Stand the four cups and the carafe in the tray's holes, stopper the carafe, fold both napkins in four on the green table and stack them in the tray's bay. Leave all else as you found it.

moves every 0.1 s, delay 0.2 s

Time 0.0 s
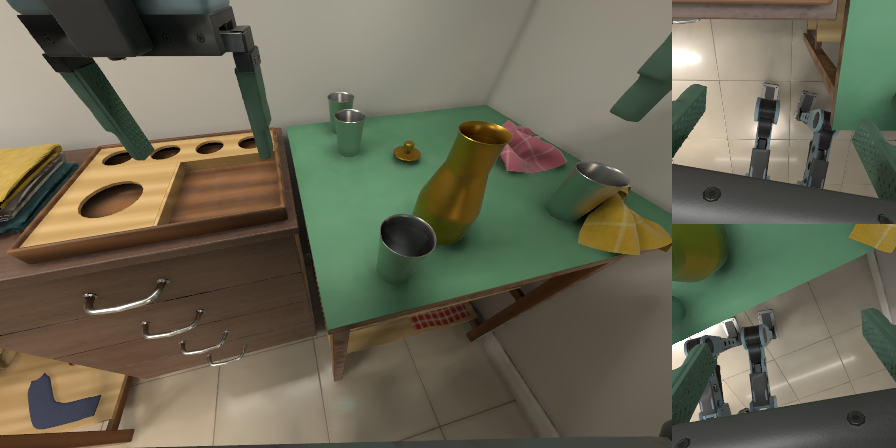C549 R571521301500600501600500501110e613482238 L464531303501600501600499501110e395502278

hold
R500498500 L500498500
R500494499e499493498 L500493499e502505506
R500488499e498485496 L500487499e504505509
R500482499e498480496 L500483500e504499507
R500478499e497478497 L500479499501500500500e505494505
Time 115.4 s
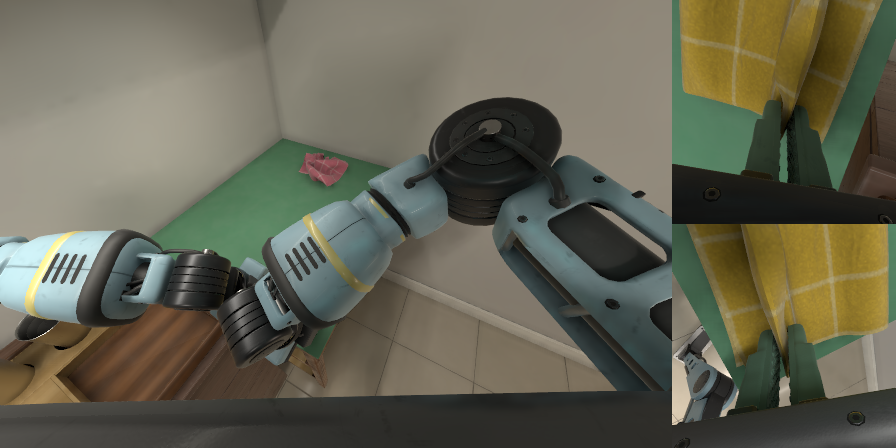C549 R481624292520593532549463579023e532535301 L459624306520593532451537421021e374555279

R500500500499500500500 L500500500
R498500497495500503500 L498500497496500503500
R496500494491500506500 L496500494491500506500
R496499493489500507500 L496499493488500507500
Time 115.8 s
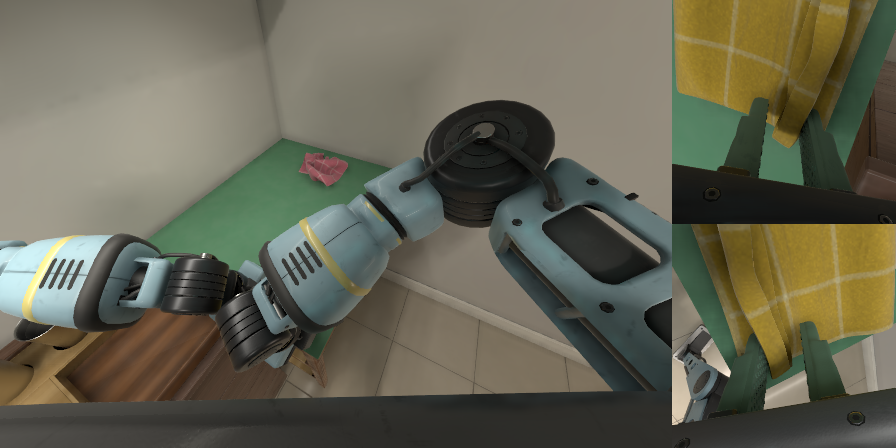C549 R481624291518594529549466580025e533536301 L459624305518594529451535420024e374554279

R496499492488500507500 L495500492488500507500
R494500489488500507500 L494500490489500507500
R492501487489500507500 L492500488489500507500
R490501484490500506500 L490501484490500507500
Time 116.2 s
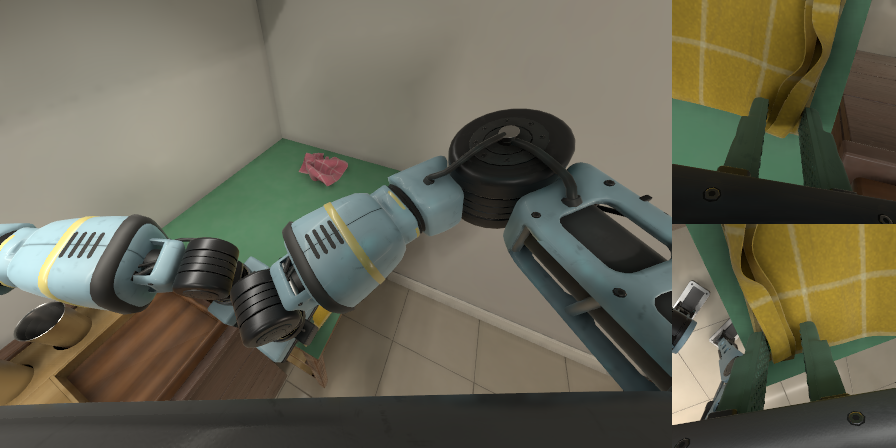C549 R478624288508599512552486584025e541539303 L456624301508599513448515416024e378551283

R489502483491500505500 L489502482491500506500
R493502488495500503500 L493501488494500503500
hold
R500500500
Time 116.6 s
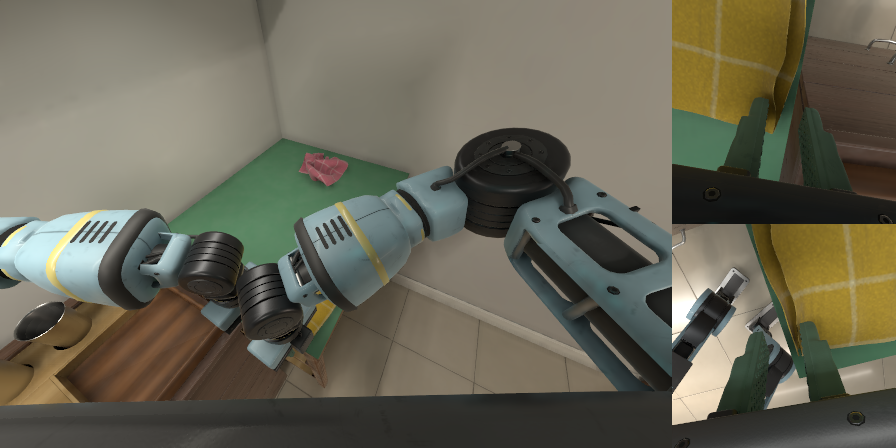C549 R474625282500600500553500585025e543543304 L452625295500600500448500415024e378550284

hold
R500500500
hold
L500501500
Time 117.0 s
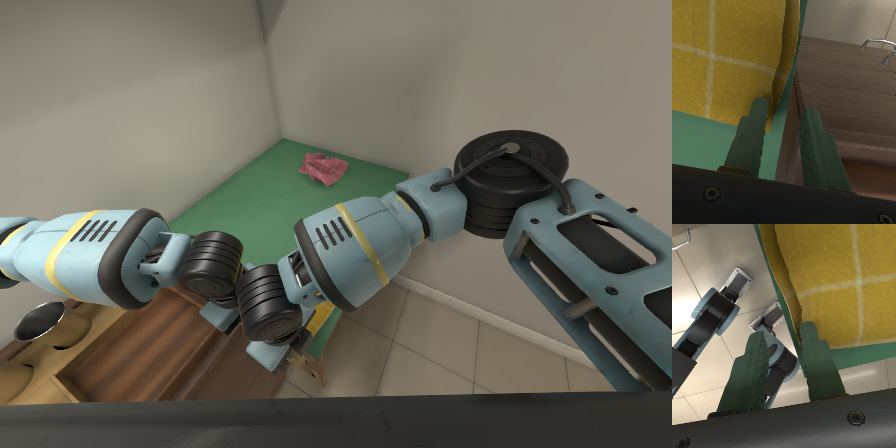C549 R474625281500600500553500585025e543543304 L452625295500600500448500415024e378550284

R501500499
hold
hold
hold
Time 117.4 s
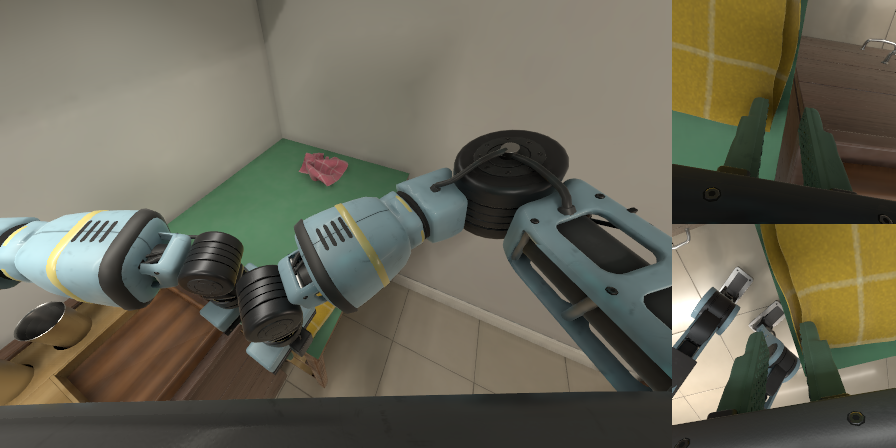C549 R475625281500600500553500585025e543543304 L452625295500600500448500415024e378551284

R502485502500500500504e506488501 L501484502500500500504
R505469505500500500523e511478501 L502469507500500500524
R513461512e523475502 L505461518
R520463518499500500517e529476501 L507463527500500500517
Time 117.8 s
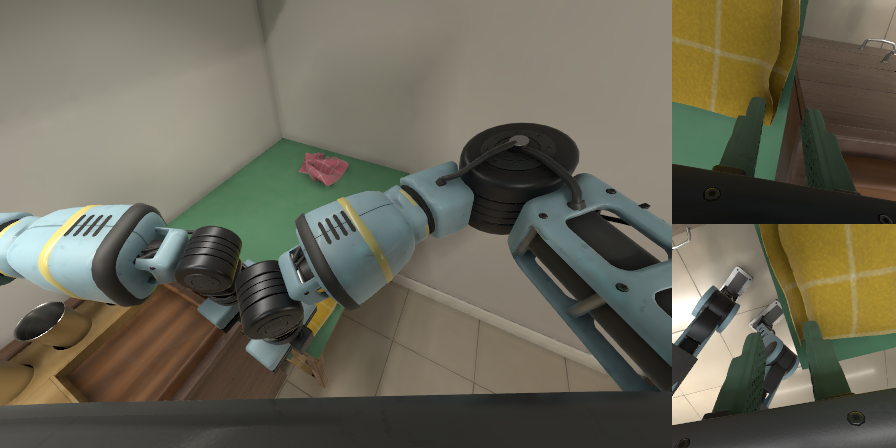C549 R476618282500600500553500585043e545539304 L453618296500600500448500415042e378547284

R520470519e528480500 L507470526
R516479514e521487499 L505479520
R508490507e512496500 L502490511
R502496502 L500497504
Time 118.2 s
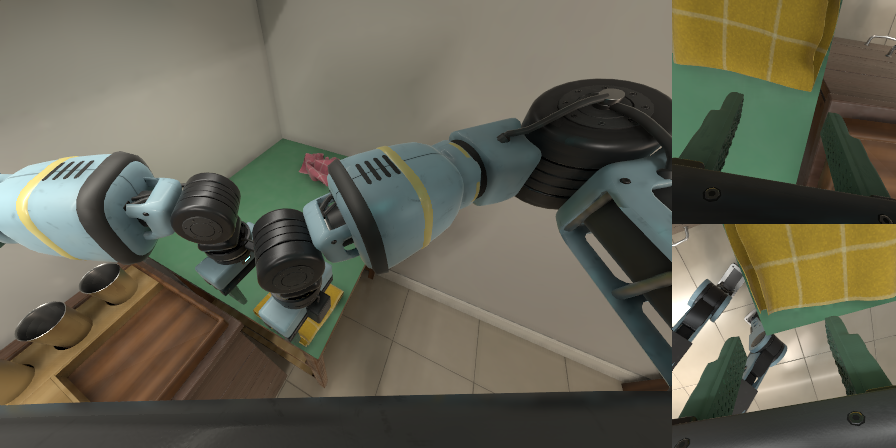C549 R484605289500600500553500585060e557531304 L455605306500600500448500415059e381540286

R500500500 L500500500
hold
R501502502 L502502501
R506510511 L509510509
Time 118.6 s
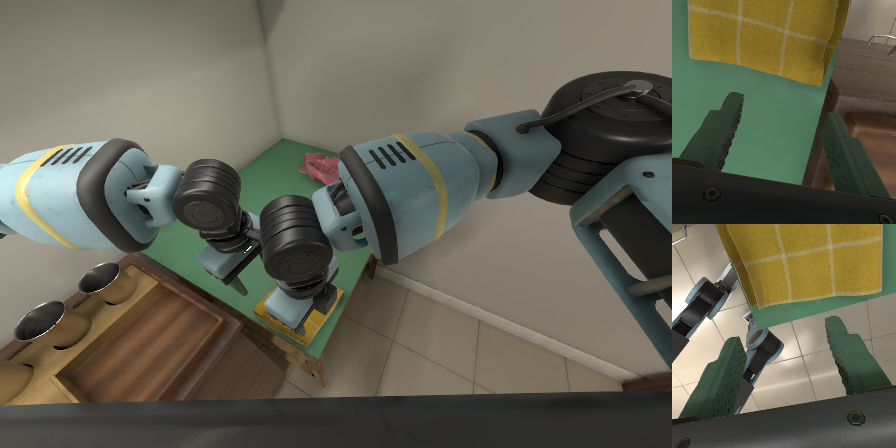C549 R484604290500600500553500585060e558530304 L456604307500600500448500415059e382539286

R511518523500499500497 L517518518500499500497
R515525533500498500500 L525526525500498500500e529511519
R518529537 L529529529
R516529532500499500500 L525528525500499500500
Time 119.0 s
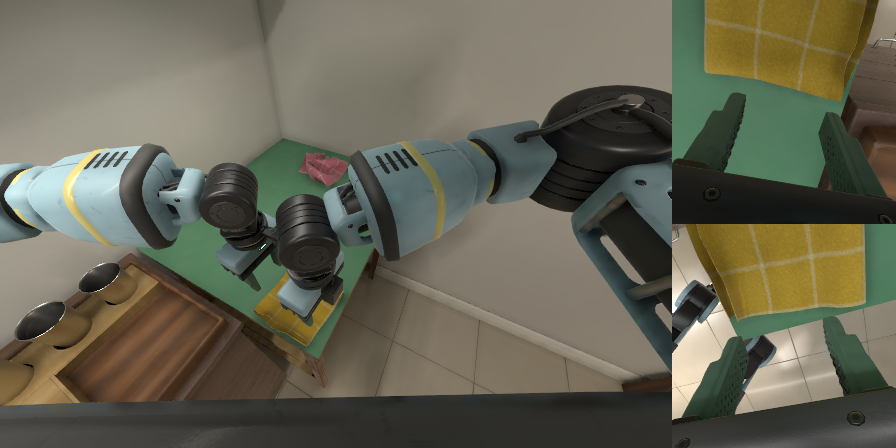C549 R489611299500600500551500586057e562535305 L463611314500600499449500414056e390543292

R512526524500498501500 L519525519
R507521515 L511522512501499500500
R503518507e500508500 L505519506500499501500
R501517503500500500500e498507500 L502518502
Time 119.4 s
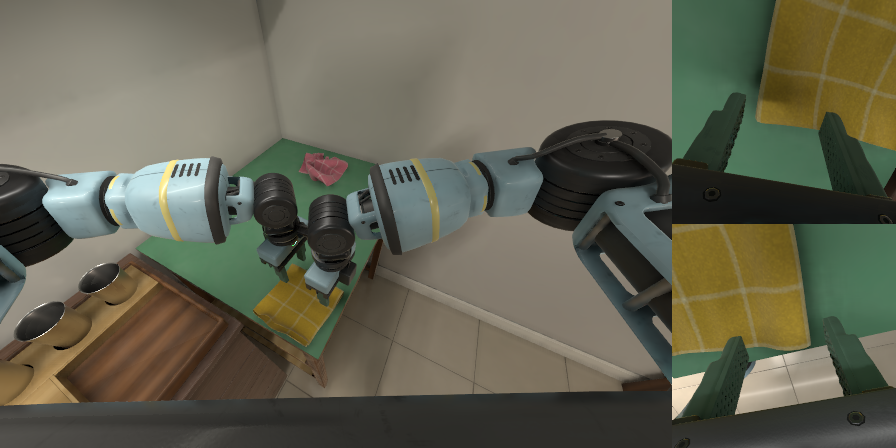C549 R494622310500600499549501587057e567543305 L471622323500600499450499413056e401550297

R500516501e499509500 L501516500
R500510500e500506500 L500510499
Re500502500
hold
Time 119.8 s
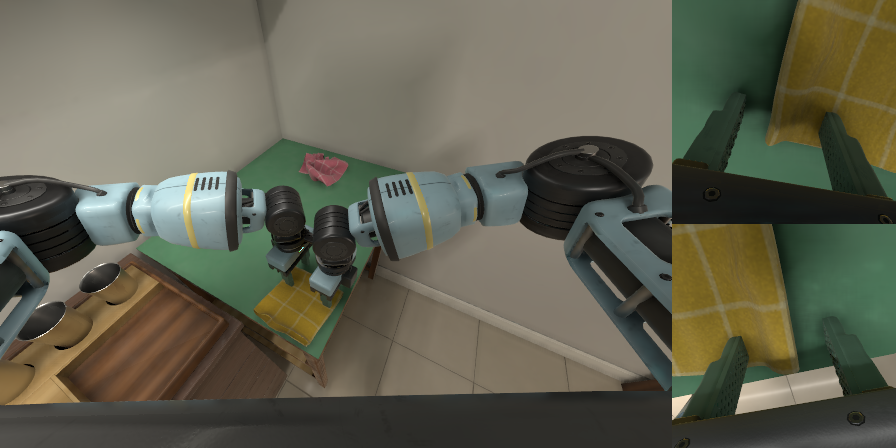C549 R494628311499600499549501587057e566546305 L472628324499600499451498413056e403553298

hold
R498503496500500500485 L498503497500500500486
R496502493499500500471 L497503494500500500472
R495502492 L496502493500500500500
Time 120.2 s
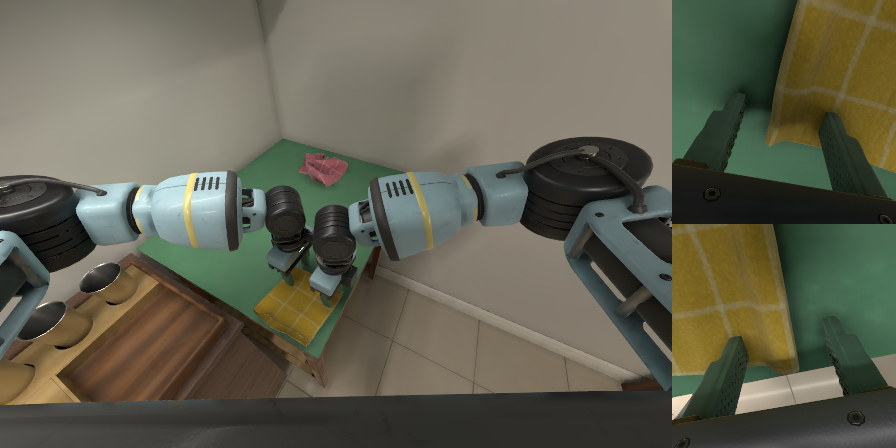C549 R494628311499600499549502587057e566546305 L471628323499600498450498413048e403553298

R496502492499500500460 L496503494499500500480
R496502492499500501460 L496503494
R495502491499500501460 L495503493499500500492
R496502492499500500460 L494503492499500501493
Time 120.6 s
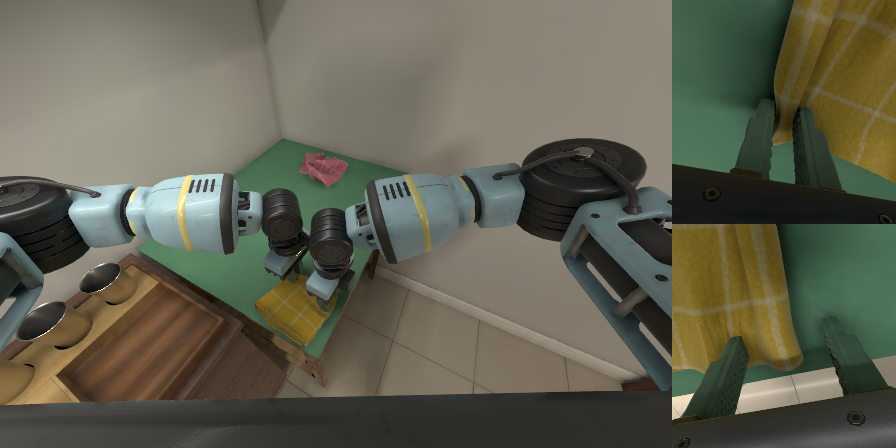C549 R492628308498600497549504587050e565546305 L470628321499600497450497413014e401553297

R497502494500500500464 L493503492
R499502497 L495503495
L497503497499500501495
R501503497499500499500
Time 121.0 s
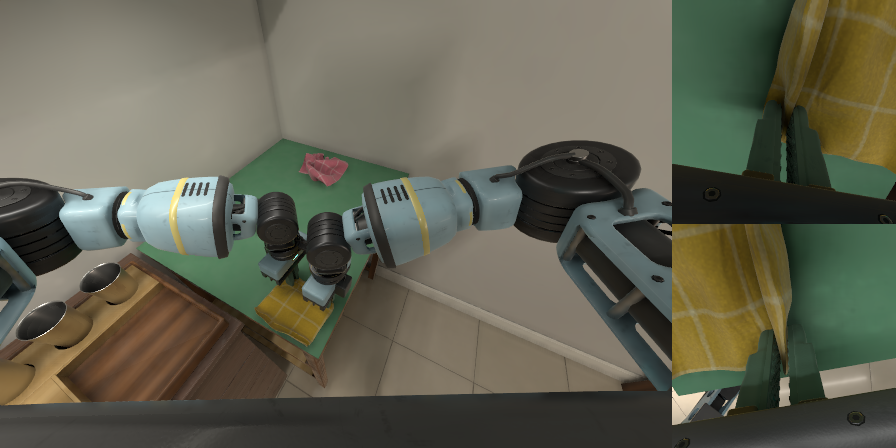C549 R491628305497600497549504587003e565547305 L469628318498600497450497413006e399553296

hold
hold
hold
hold
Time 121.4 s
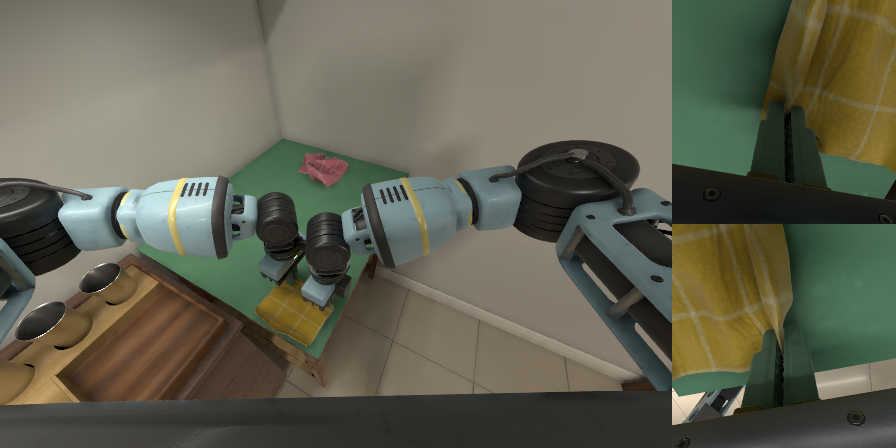C549 R491628305497600496549504587003e565547305 L469628318498600497450496413002e399553296

R499490495501500499500 L496490495501500500500
R497476491502500498500e495480501 L494476492502500499500e488484496
R495465490503500498500e494473500 L494465492502499498500e484477494
R495460490502500498500e495473499 L494460490502499499500
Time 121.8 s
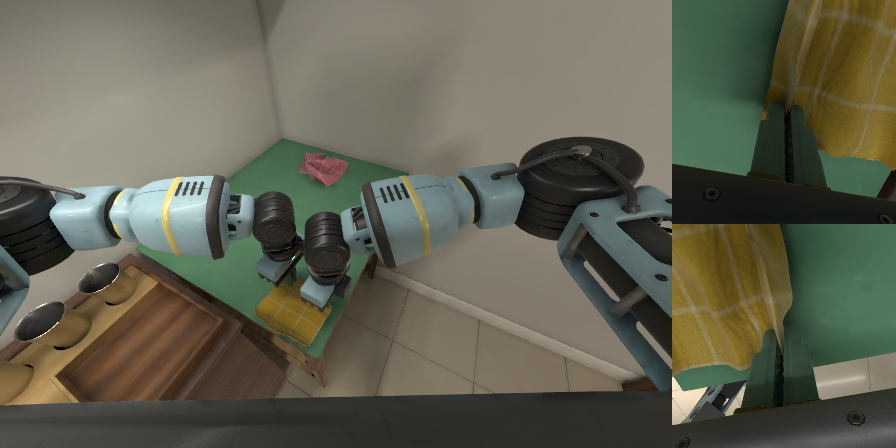C549 R490622303498600498549502587003e564543305 L468623316499600498450498413002e396549295

R494453489e496471497 L494453489
R494449488500498500500 L493449487500498500500
R496453493500492500500 L496452486500492500500
R500464498499485499500 L499462485499485500500
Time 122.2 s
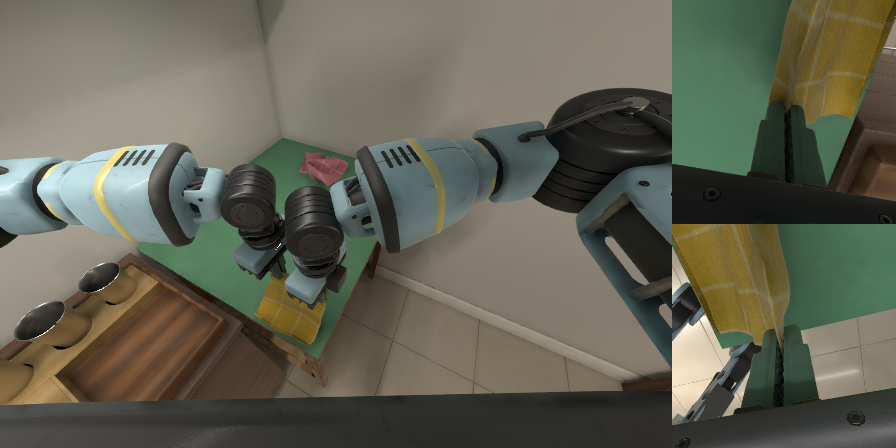C549 R487603299499600501548500587003e562531304 L465603311500600501452501412002e391538292

R505472506499478500500 L504471487499478500500
R508479512500472500500 L507479488499472500500
R510483514500470500500e512496498 L509483488500470501500e507486502
R510485515500469501500e511496498 L510484487500469500500e508484502
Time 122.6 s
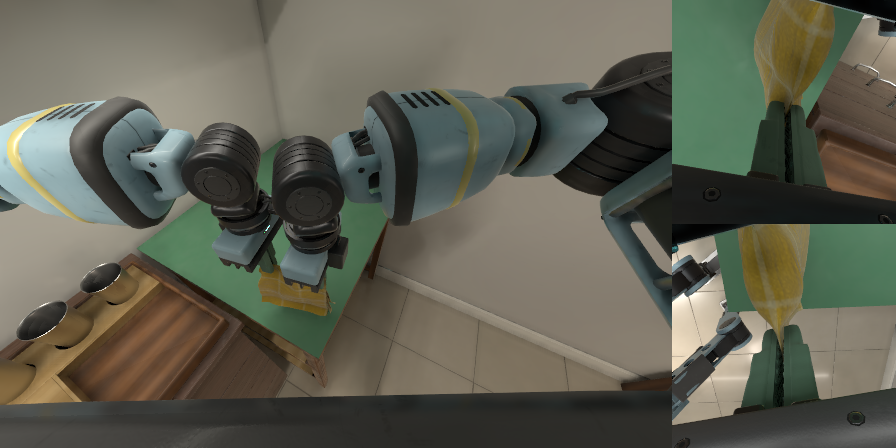C549 R489590300500600500519500598003e566526303 L466590305500600500482500402002e390532291

R510485514500468501500 L510485487500469500500e508484500
R509486514500470500500 L509485488499470500500e506485500
R507489512500476500500 L507489490499475500500
R505492508500482500500 L505492493500482500500
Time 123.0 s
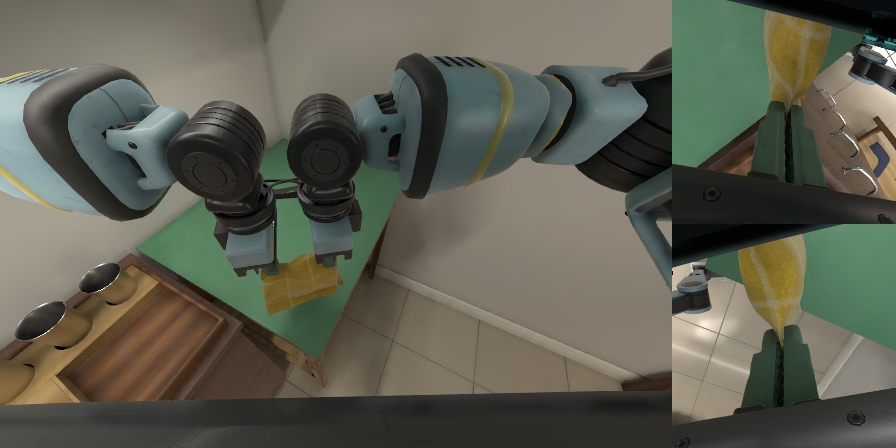C549 R493582306500600500473500596003e570524302 L470582299500600500527500404002e393524291

R503496504500490500500 L502496497500491500500
L500499499
hold
hold
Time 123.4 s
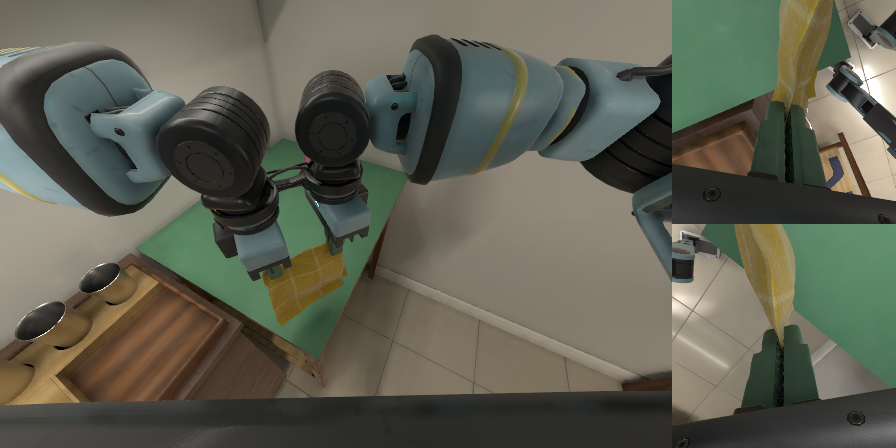C549 R495580309500600499457501590003e572525302 L472580297500600500543500410002e394522291

hold
B500500505
B499500516
B499501528
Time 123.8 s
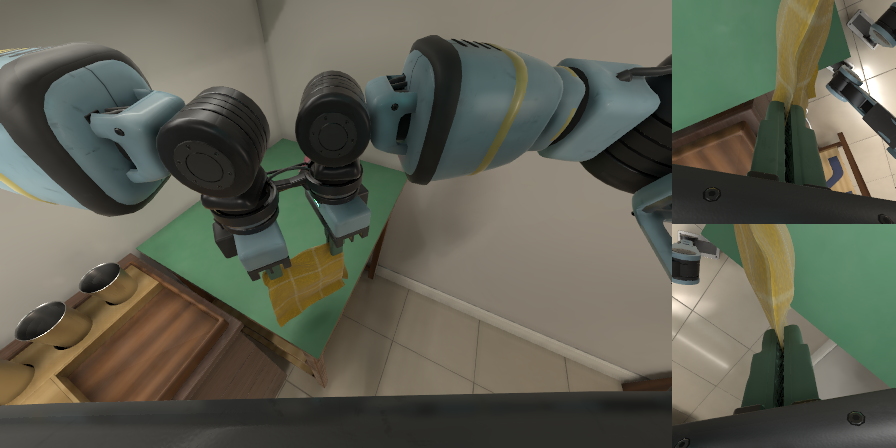C549 R495580309500600499457501590003e572525302 L471580297500600500543500410002e394522291

B499502540
B498503551
B498503560
B498504567
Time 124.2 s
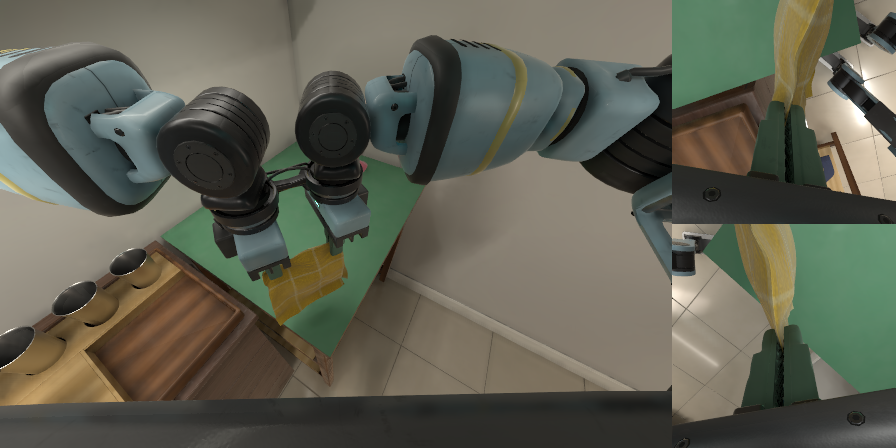C549 R495580309500600499457501590003e572525302 L471580297500600500543500410002e394522291

B497504572
B497504575
B497503575
B497503572
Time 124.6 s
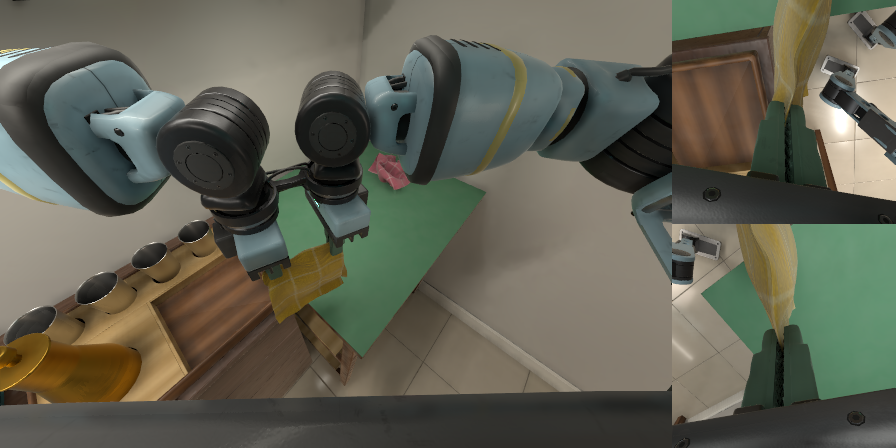C549 R495580309500600499457501590003e572525302 L471580297500600500543500410002e394522291

B498503568
B498503562
B498503553
B498503543
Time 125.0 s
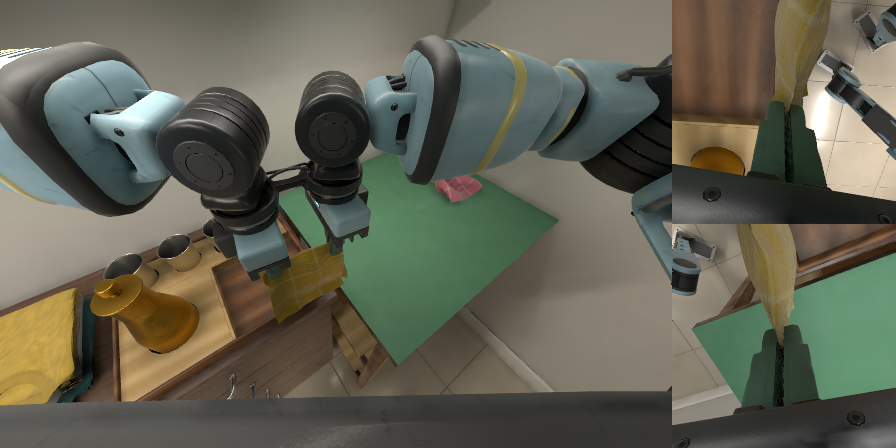C549 R495580309500600499457501590003e572525302 L472580297500600500543500410002e394522291

B499502532
B500501519
hold
hold
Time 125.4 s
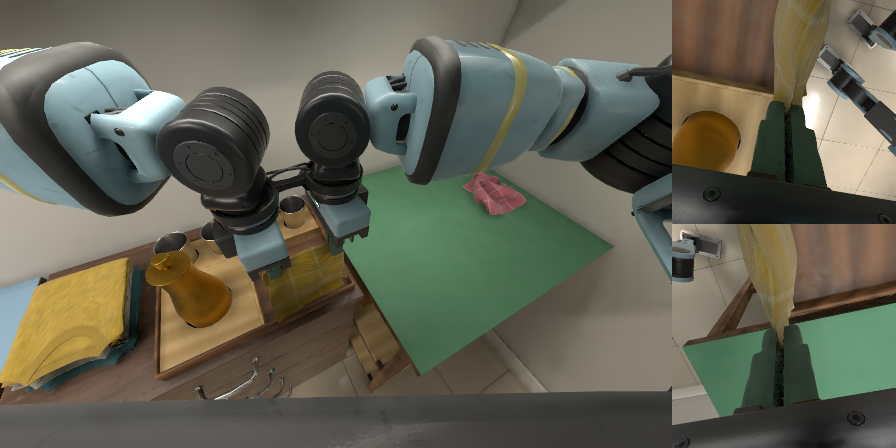C549 R495580309500600499457501590003e572525302 L472580298500600500543500409002e395522292

hold
hold
hold
hold
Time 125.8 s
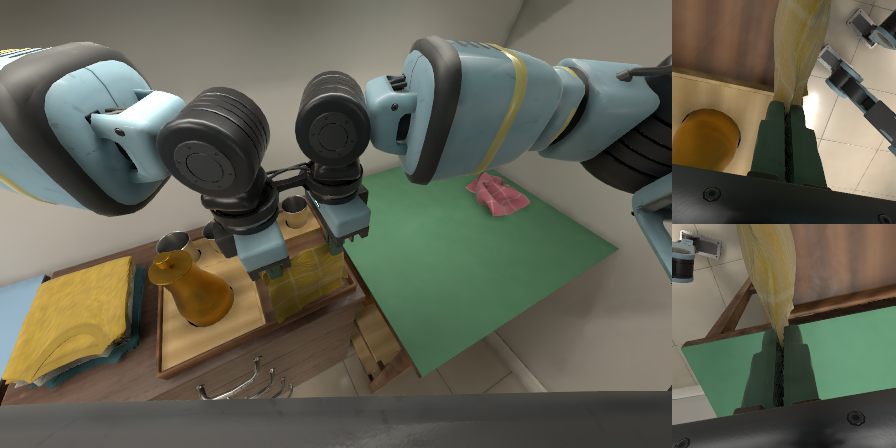C549 R495580309500600499457500590003e572525302 L471580297500600500543500410002e394522291

hold
hold
hold
hold
